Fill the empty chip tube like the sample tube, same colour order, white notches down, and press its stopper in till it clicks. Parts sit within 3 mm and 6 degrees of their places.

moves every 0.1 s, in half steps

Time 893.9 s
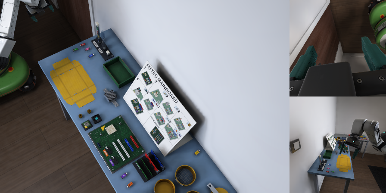C561 R380831555506594534418524448094e338820472

R500500500500500500460
R508500499502506500460e497492496
R521504495504514502460e488478486
R534510488508524503500e484486482
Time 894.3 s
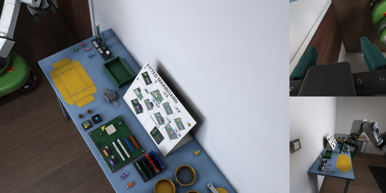C561 R383832554507593535414524454086e337818471

R546518486512532503460
R552526484512536503460
R554536485511536505460
R552542484512536503467
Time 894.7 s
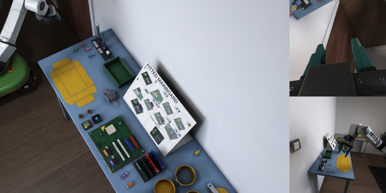C561 R394838551514590540405524480050e335821469

R552546484512536503500
R553548482512536503500e496550499
R553552482512538503500e498554504
R550556484512538503500
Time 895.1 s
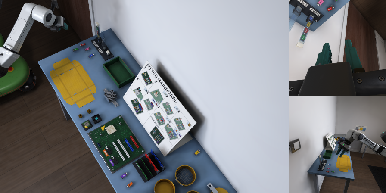C561 R406849547523587543403521508031e335831469

R550558484512536503500
R550556484512536503500
R548558484512536503500
R546560486512538503500
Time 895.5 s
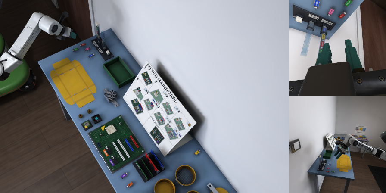C561 R416861544531584543408516535031e334842470

R546562486512538503500
R542556487512534503500
R537550491512530503500e497578540
R535546492510530503500e498616576
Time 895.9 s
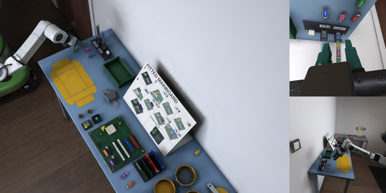C561 R425873541539582542419509558031e333854475

R535554494510534503500e497630604
R533556492510536503500e494612612
R527552493510532503500e491586604
R519542496508526503500e491562588
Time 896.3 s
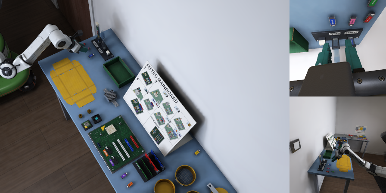C561 R431884540546580538435502576031e332877496

R512532500506518503500e494538560
R508522501502512502500e496520534
R506510499500506500500
R502502500
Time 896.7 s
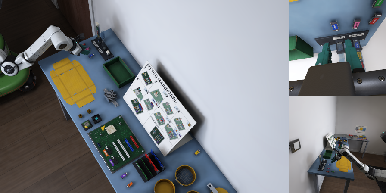C561 R433888540548580536440500580031e331882505

hold
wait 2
R500500502
R507512505500498500500e502504516
R513526508e503508527
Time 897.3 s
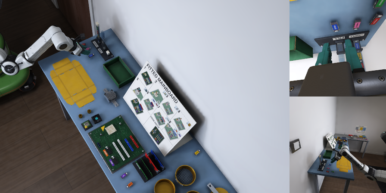C561 R434890541548580537440500580031e331883506

R517534510500498500500e501506522
R515532508500498500500
R511524507
R507516505500498500500
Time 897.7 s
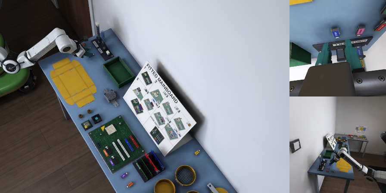C561 R437896542547580537439499579031e331883509

hold
hold
hold
hold
R504514502
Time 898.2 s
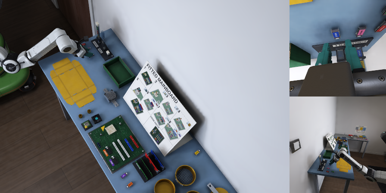C561 R437897542547580537438500579031e332883509

R507528505
R507532507
R505526505498500498480
R503516504
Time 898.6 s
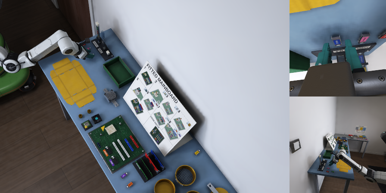C561 R439902543547580537438500579031e331884511

R502508502500500500500
hold
hold
hold
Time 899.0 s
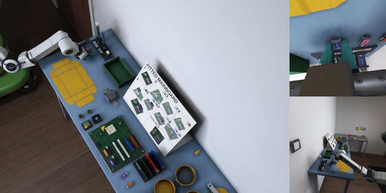C561 R439904544547580537438500579016e331884511

R500500500
hold
R500500500500500500494
R500500500500500500504
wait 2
R500488500
R500476500
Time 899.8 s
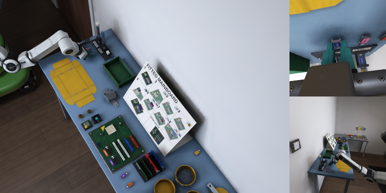C561 R439902544548580537438500579015e331884511

R500470500495494495500
R500474500489486493500
R502470500483480488500
R504464501480476485500
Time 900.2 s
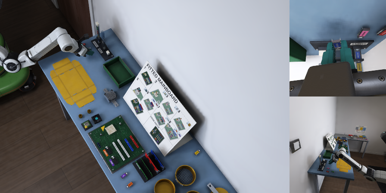C561 R439896544549580535430512571015e333882510

R504462501478472485500
R504464501478472485500
R504464501478472483500
R506466503478472483500
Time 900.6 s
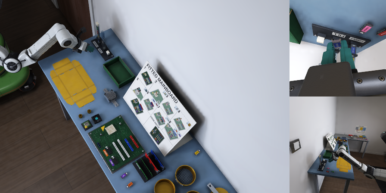C561 R440888544551580532420531552015e335879508

R506468503478474483500e510482483
R505470505478474483500
R508470503480472483500
R507468505480472485500
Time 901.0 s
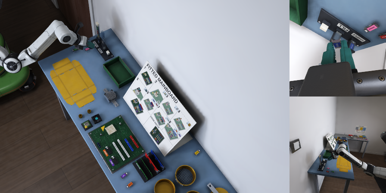C561 R442882544555578530417547529015e337875505

R507472505478472485500
R507472505478474483500
R508472503478474483500
R507472505478472483500
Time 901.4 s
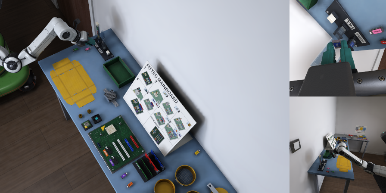C561 R444876546558576529420560503015e338872503

R507472505478472485500
R507476507478474485500
R509474505478474483500
R509476507478472483500e506478483
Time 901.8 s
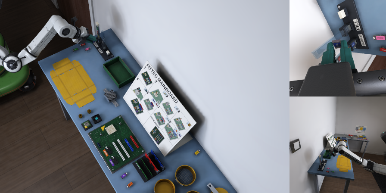C561 R445871547561574528429567477015e340868501

R509476507478472485500
R507478505478472485500
R507478507478472483500
R509478507480474483500
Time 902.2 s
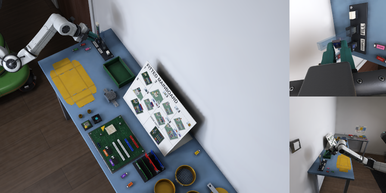C561 R447866548564571529445569453015e341864497

R509480507480474483500
R509480505478472485500
R509480507478472485500
R509482507478474483500
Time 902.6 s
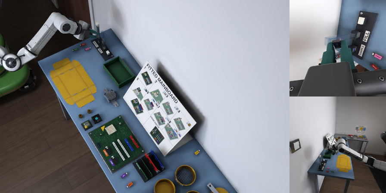C561 R449862550566569531464565433015e343860496

R507484507478474483500
R507484507478472483500
R509484509478472485500
R509486507478472485500e504476486
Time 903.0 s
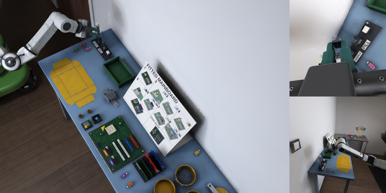C561 R451859551567566533486555418015e343856494

R507486507478472483500
R507488507478474483500
R507490509480474485500
R507490507480472485500
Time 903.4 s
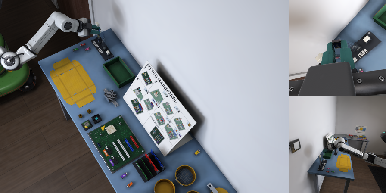C561 R453857553568564536510542410015e344852492

R507492507478472483500
R507494507478474483500
R507494509478474483500
R505496507478472483500
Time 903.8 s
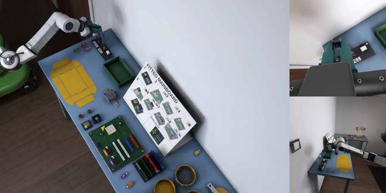C561 R454856554568561540532524408015e345849491

R505500507478472485500
R505502505478474485500e503480492
R505502505482476486500
R503504504483480488500
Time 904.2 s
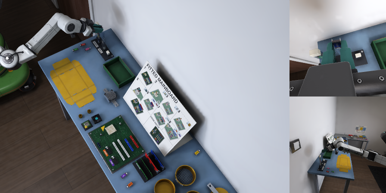C561 R456856556567560544551506414015e345846489

R503506504489486493500
R501508504493490495500
hold
R500502500
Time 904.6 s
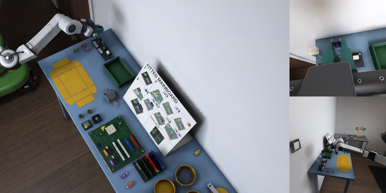C561 R456858556566560545556500417015e345845489

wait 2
R498502498
R498508498
R498510498
R500510500
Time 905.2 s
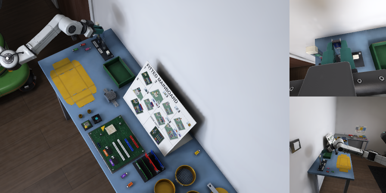C561 R456859556566560545556500417015e345846489

R500508500
R500510502
R498510502
R498510500
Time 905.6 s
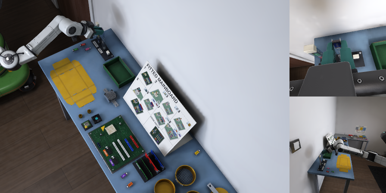C561 R456861556566560545556500417015e345848489

R500506500
hold
hold
hold
R500500500500500498510
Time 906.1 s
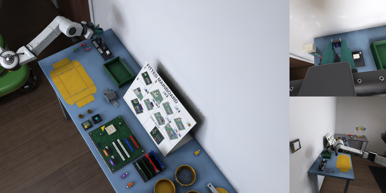C561 R456862556566560545556500417015e344848489

R500500500500500498506
hold
hold
R498498500
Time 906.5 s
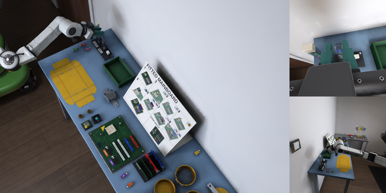C561 R456862556567560545556500417021e344849489

hold
R496496498500500500510
R483488490
R467480478
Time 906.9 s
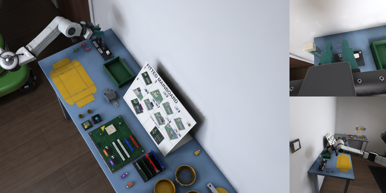C561 R454861555567560545556500417024e343849488

R446474463e469502446
R429474453
R420480446
R418486445500500502500
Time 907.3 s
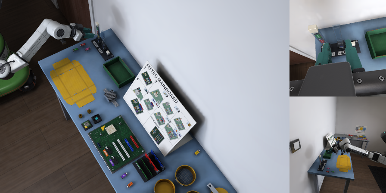C561 R441856546567560544556499417031e334852475

R418490447e441516440
R422492450e439516444
R431494455e444514453
R444494463
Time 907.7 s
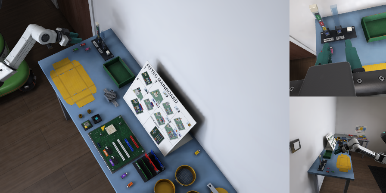C561 R425854535567560544555500417031e322855464

R461494475
R476496485
R487498492
hold
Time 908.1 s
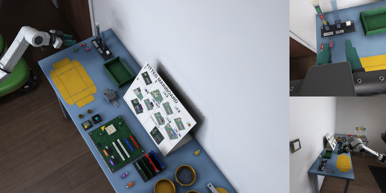C561 R419854531566560544556500417031e317856460

hold
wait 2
B501499501
B503499501
B505498501
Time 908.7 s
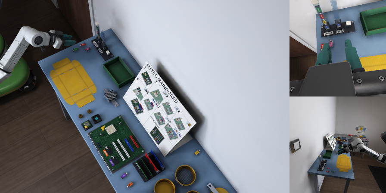C561 R419854531566560545556500417031e317856460

B506497502
B507497503
B509496503
B511495504
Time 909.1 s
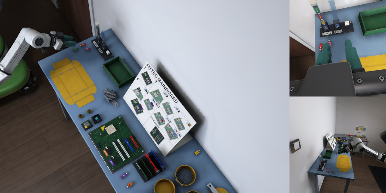C561 R420854529566560545556500417031e319856457

B512495504
B513494505
B515493505
B516493506
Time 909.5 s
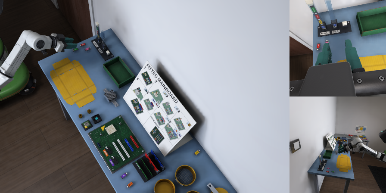C561 R421854525565560546558500418031e321856452

B517492506
B519492507
B521491507
B522490508
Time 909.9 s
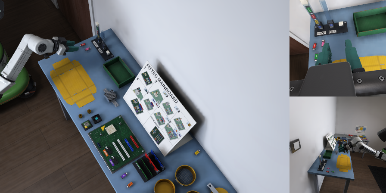C561 R424854520564560547559500419031e326856445

B523490508
B524489508
B526489509
B527488510
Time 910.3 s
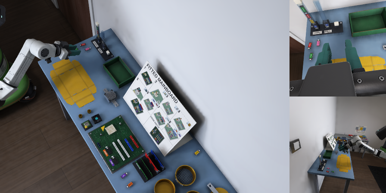C561 R427853514563560549561500421031e331856436

B528488510
B529487510
B530486511
B531486511
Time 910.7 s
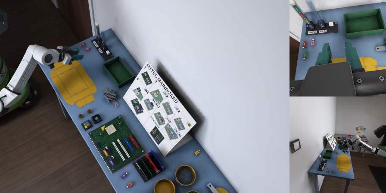C561 R432854507561560551564500423031e338856426

B533486511
B534485512
B534485512
B535485512
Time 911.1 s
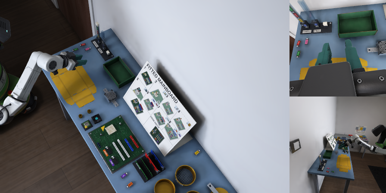C561 R437854498560560553567500425031e346856414

B537484513
B538483514
B538483513
B538483513
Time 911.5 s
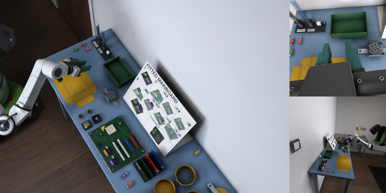C561 R443854489557560555569500428031e356856402

B539483514
B540483515
B541482514
B542482514
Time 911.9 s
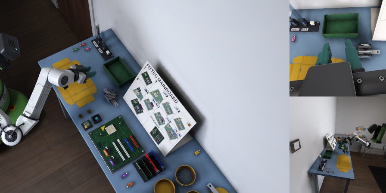C561 R451854480555560558573500431031e367856389

B542482515
B542481515
B543481515
B543481515
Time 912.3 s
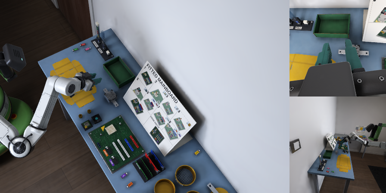C561 R458853470552560560576500435031e379856375

B543481515
B544481516
B544481516
B544481515
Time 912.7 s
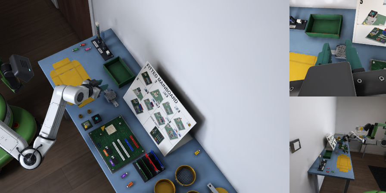C561 R467854461549560563579500438031e393856362

B544481515
B545481516
B545480516
B544480516
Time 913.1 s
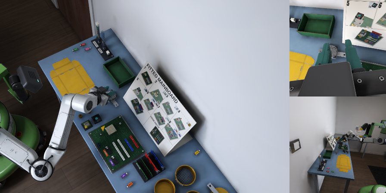C561 R477854452546560565582500442031e407856350

B544481515
B544481515
B544481515
B544481516
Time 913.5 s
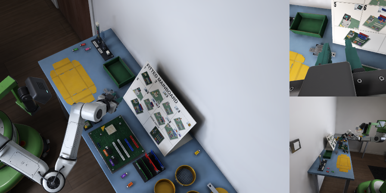C561 R486854443543560567584500446031e421856338

B543481516
B543481515
B542482514
B542482515
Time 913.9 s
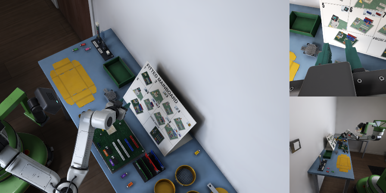C561 R496854435540560569587500450031e436856327

B542482515
B541482514
B540482514
B540482514
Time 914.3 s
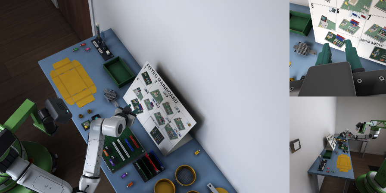C561 R506854428537560571589500454031e451856317

B539483514
B538484514
B537484513
B537484513
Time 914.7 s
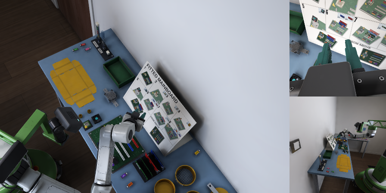C561 R515854422534560572591500458031e465856308

B536484513
B535484512
B534485511
B533486511
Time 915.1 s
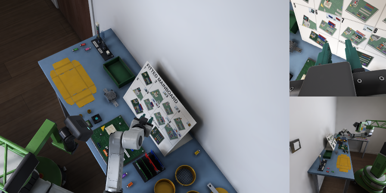C561 R524854416531560574592500461031e478856301

B531486512
B530486511
B530487510
B529488510
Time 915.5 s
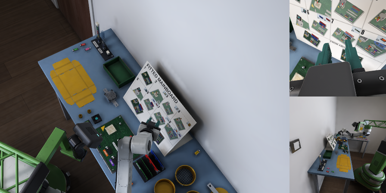C561 R532854411529560575593500464031e490856295

B527488510
B526488509
B525489509
B523490508
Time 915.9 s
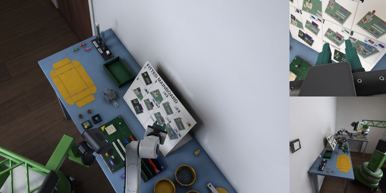C561 R539854408526560575594500467031e500856290

B522490508
B521491507
B520491507
B518492506
